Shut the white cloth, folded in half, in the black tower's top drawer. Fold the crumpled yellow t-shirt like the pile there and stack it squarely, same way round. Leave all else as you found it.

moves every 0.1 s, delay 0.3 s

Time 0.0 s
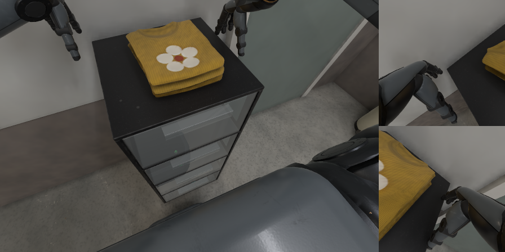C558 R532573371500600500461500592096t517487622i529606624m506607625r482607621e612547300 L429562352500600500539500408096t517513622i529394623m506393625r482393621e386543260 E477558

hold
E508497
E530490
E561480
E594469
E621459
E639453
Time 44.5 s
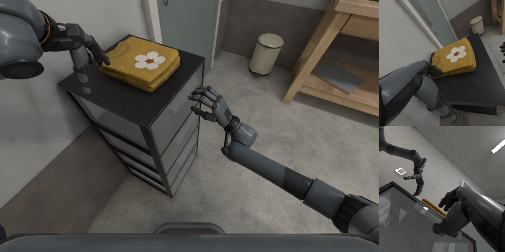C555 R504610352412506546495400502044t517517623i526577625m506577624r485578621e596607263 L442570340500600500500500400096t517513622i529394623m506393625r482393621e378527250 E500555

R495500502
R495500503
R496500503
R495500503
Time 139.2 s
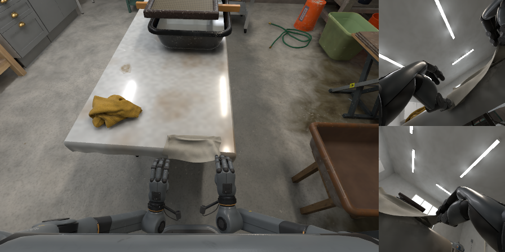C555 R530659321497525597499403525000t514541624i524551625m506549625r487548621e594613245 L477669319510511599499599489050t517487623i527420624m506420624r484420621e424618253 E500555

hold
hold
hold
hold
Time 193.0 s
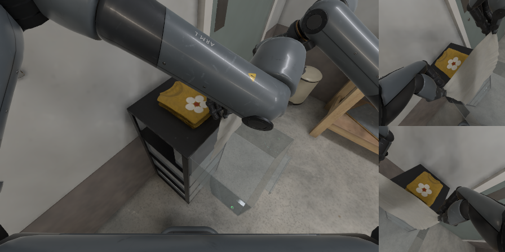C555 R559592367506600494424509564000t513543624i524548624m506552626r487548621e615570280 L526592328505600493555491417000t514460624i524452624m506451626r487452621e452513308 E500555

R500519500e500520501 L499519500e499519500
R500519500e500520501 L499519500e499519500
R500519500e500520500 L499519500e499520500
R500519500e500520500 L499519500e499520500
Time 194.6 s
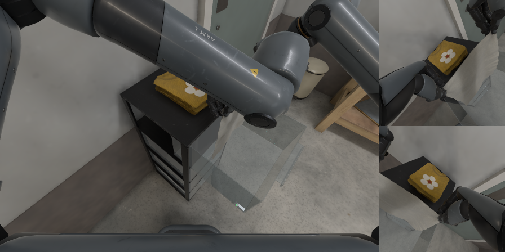C555 R559590367506600494424509564000t513543624i524548624m506552626r487548621e615568281 L527590328505600493555491417000t514460624i524452624m506451626r487452621e452511307 E500555

R499514502 L498514502499501499500
R500515503499501499500 L498516502499501499500
R500516502499501499500 L498517501499501499500
R499516502499500498500 L498516501498501499500
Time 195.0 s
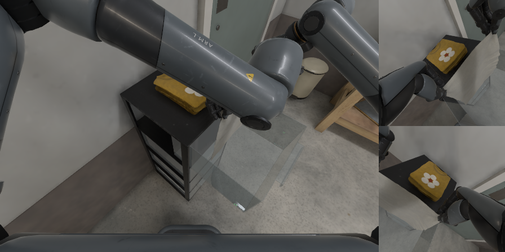C555 R559595367508599493424510564000t513543624i524548624m506552626r487548621e615570281 L526594328505600492555490417000t514460624i524452624m506451626r487452621e452513308 E500555

R499515502 L498515501
R499512502500500499500 L498513502499501499500
R500510501 L498511501
R500507501 L498507500
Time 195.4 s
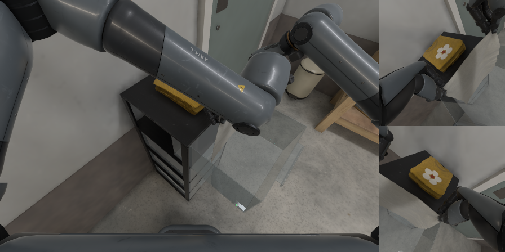C555 R559601368510599491424513564000t513543624i524548624m506552626r487548621e613572281 L526601329507599489554487417000t514460624i524452624m506451626r487452621e452517310 E500555

R500504501500500499500 L499504500
hold
R500499500
hold
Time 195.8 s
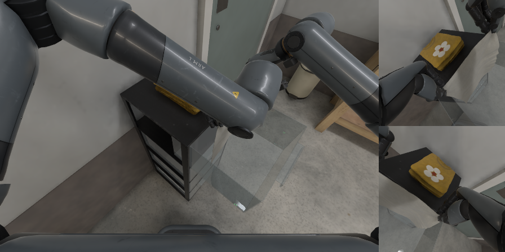C555 R559605368510599491425514564000t513543624i524548624m506552626r487548621e613573281 L525605329507599489554487417000t514460624i524452624m506451626r487452621e452519311 E500555

hold
hold
hold
hold
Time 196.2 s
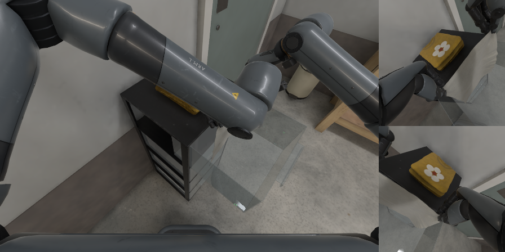C555 R559605368511599491425514564000t513543624i524548624m506552626r487548621e613573281 L526605330507599489554487417000t514460624i524452624m506451626r487452621e452519311 E500555

hold
hold
hold
hold
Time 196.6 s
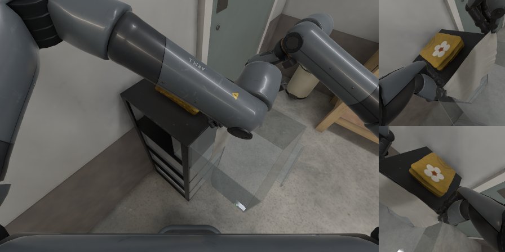C555 R559605368511599491425514564000t513543624i524548624m506552626r487548621e613573281 L526605330507599489554487417000t514460624i524452624m506451626r487452621e452519311 E500555

hold
hold
hold
R499503502 L497503501
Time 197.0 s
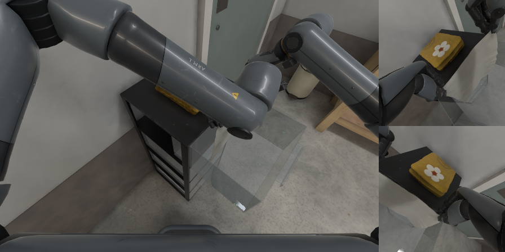C555 R559605368511599491425514564000t513543624i524548624m506552626r487548621e613573281 L526605330507599489554487417000t514460624i524452624m506451626r487452621e452519311 E500555

R497506504500500501500 L495506503
R496509505501500501500 L495510505501501500500
R496511505502501501500 L495512505e500503501
R498513503501501501500 L497513503501501501500e503503501
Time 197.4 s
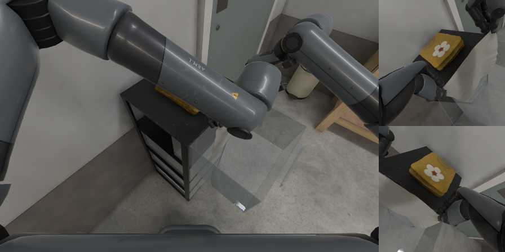C555 R558606369511599491425514564000t513543624i524548624m506552626r487548621e612573282 L525606330507599489554487417000t514460624i524452624m506451626r487452621e451520311 E500555

R500512501501500502500 L499512501e505504501
R505511497 L504512496
R509510493 L508510493501500500500
R512508490 L511509490
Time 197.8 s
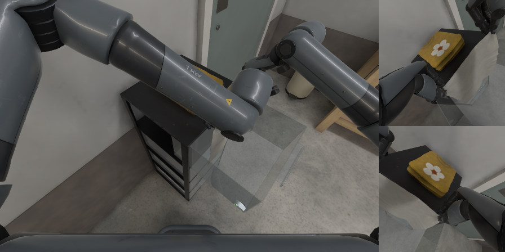C555 R557611370509599492425511565000t513543624i524548624m506552626r487548621e612576281 L524611332506599490553488416000t514460624i524452624m506451626r487452621e453521311 E500555

R514508488 L513509487
R514509488500500499500 L513509487
R513510489 L511510489
R511511490499500499500 L510511490499501499500
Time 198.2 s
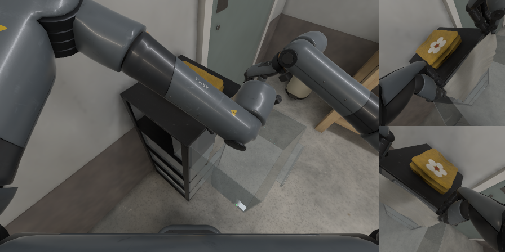C555 R561616367508599493425510565000t513543624i524548624m506552626r487548621e615577276 L528616329506599491554489416000t514460624i524452624m506451626r487452621e458524312 E500555

R510511491 L509512491498501499500
R509511492499500499500 L509512491
R509512492499500498500 L509513491499500499500
R509512492 L509513491499500499500
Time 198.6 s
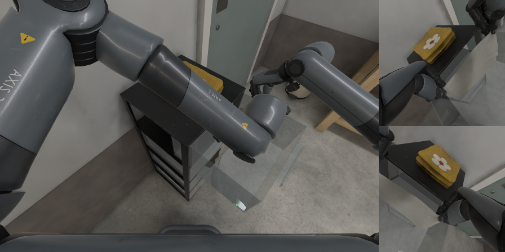C555 R566620362509599492425512565000t513543624i524548624m506552626r487548621e618577270 L533620324507599490553488416000t514460624i524452624m506451626r487452621e463528312 E500555

R509512492499500499500 L508513492498501499500
R509512492499500499500 L508513492
R509513492499500498500 L508513491499500499500
R509513492499500498500 L508513491499500498500e509507498
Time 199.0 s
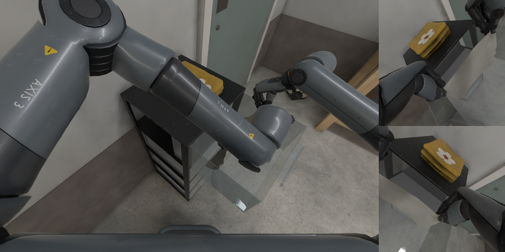C555 R570626359510599491425514565000t513543624i524548624m506552626r487548621e619577267 L537625320508599488553486417000t514460624i524452624m506451626r487452621e468532312 E500555

R509513492 L508513491
R509512492499500499500 L508513492498500499500
R510512492498500498500 L508513492498500499500
R510513492 L508513491498501499500
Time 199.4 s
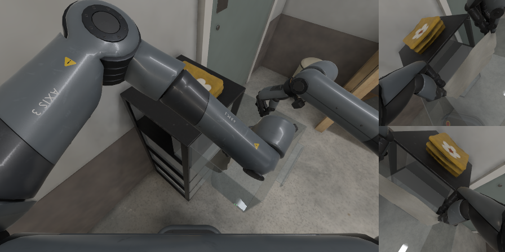C555 R574631355512599489425516565000t513543624i524548624m506552626r487548621e621578263 L541631316509599486553484417000t514460624i524452624m506451626r487452621e472536311 E500555

R509513492499500498500 L508514491498501499500
R509513492499500498500 L508514491498500498500
R509512493499499498500 L508513492
R509512493499500498500 L508513492498501499500
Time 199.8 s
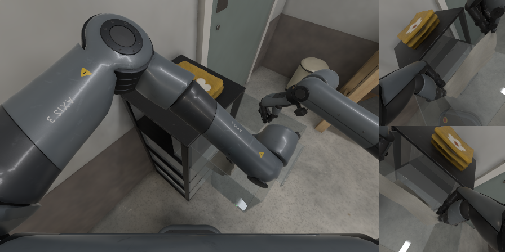C555 R578637351514598487426519564000t513543624i524548624m506552626r487548621e622578260 L545636313510598484553481417000t514460624i524452624m506451626r487452621e476541310 E500555

R509512492499500498500 L508513492498501499500e504516498
R509513492498500498500 L508513491498501498500e501521499
R509513492 L508513491e498525499
R507511493499500499500 L507512492499500499500e501523497
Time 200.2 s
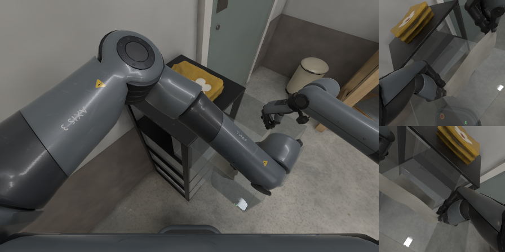C555 R582642348517598486426522564000t513543624i524548624m506552626r487548621e622578257 L549642309512597481552478418000t514460624i524452624m506451626r487452621e479546309 E500555

R507510494499500498500 L506511493498500499500e501520497
R506508496 L505508495e499515498
R504506497 L503507496e499513498
L501503498500501499500e497507500
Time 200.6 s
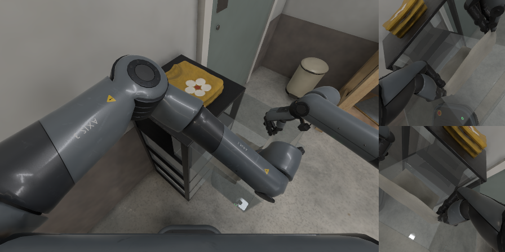C555 R585648344518597484427525563000t513543624i524548624m506552626r487548621e622578255 L552648306513597479552475419000t514460624i524452624m506451626r487452621e479556307 E500555

R501500500
hold
hold
hold
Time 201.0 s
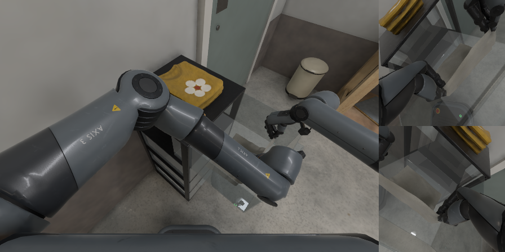C555 R587650343519597483427526563000t513543624i524548624m506552626r487548621e623579255 L554650305514596478552474419000t514460624i524452624m506451626r487452621e478560307 E500555

hold
R498500502499500499500 L497501502499500500500
R495500504 L494501503e490505503
R492500506499500498500 L492501505498501499500e486510504
R490501507499499498500 L490502506497501499500e483509505
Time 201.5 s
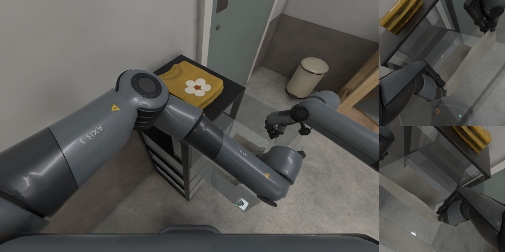C555 R586650343520596483427526563000t513543624i524548624m506552626r487548621e622579255 L554650305515596478552473419000t514460624i524452624m506451626r487452621e478560307 E500555

R488502508498499498500 L488503508497500499500
R487503509498500497500 L487504509497500499500
R487504509498500497500 L487505509497500499500
R487504508498500497500 L487505509497500499500
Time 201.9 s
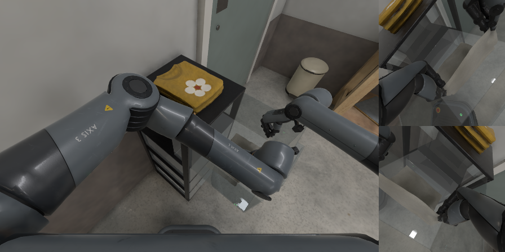C555 R583651346522596481427530562000t513543624i524548624m506552626r487548621e620581260 L550650307516595474551470420000t514460624i524452624m506451626r487452621e472563309 E500555

R488504509498500498500 L487505508497500499500
R488506509498500498500 L488506508497500499500
R489507508499500498500 L488507509
R489507508499500498500 L489507509498500499500
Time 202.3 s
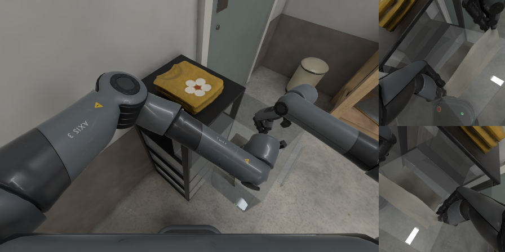C555 R577653349526594477429534561000t513543623i524548624m506552626r487548621e616584266 L545652311517594470551466421000t514460624i524452624m506451626r487452621e466563311 E500555

R489508508498500498500 L489508508497500499500
R489508508499500498500 L489509507497500499500
R490509507499499498500 L489509508498500499500
R491510507499499498500 L490509508498500499500
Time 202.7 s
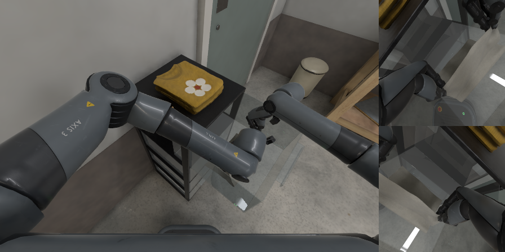C555 R572656353529592475430538560000t513543623i524548624m506552626r487548621e611587272 L540656315518592467551462423000t514460624i524452624m506451626r487452621e461564312 E500555

R491511506498500498500 L490510507497500499500
R491510507498500498500 L490511506
R491510507499500498500 L492511506498500500500
R492510506 L492511506498500500500
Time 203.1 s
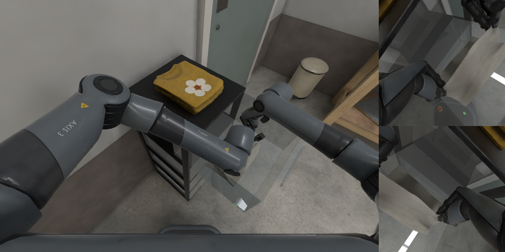C555 R568660356532591473431542559000t513543623i524548624m506552626r487548621e606589276 L535660318520591463550458424000t514460624i524452624m506451626r487452621e457566312 E500555

R493512505499500499500 L492511506498500499500e497501500
R493512505499500498500 L493511506e496503499
R493512505 L493512506499500500500e497506498
R493513504499500499500 L493513505498500500500e498506498
